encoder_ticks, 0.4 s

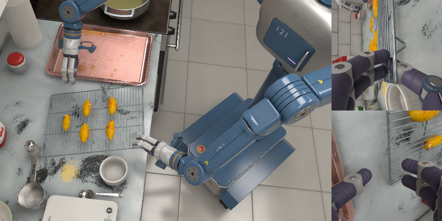R joints 106 35 46 32 -52 -98, 704 -457 985, 42 38 -82, 58 59 56, 38, tips 0 -28 145, 12 27 146, -12 27 146. L joints 105 -14 66 -80 57 49, 676 -102 1004, 24 -89 -39, -24 34 -91, 0, tips 0 7 144, 12 -4 145, -12 -4 145. Torso joints 826. Camera 939 223 1981, -37 -32 -87, -76 64 8
3255,2441,2569,2413,1451,930,38,0,-28,145,12,27,146,-12,27,146,3238,1885,2794,1136,2694,2611,0,0,7,144,12,-4,145,-12,-4,145,826

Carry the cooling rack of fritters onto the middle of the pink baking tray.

3256,2441,2571,2413,1452,929,37,0,-27,145,12,27,146,-12,27,146,3227,1902,2774,1081,2730,2646,0,0,-22,124,12,14,135,-12,18,132,826
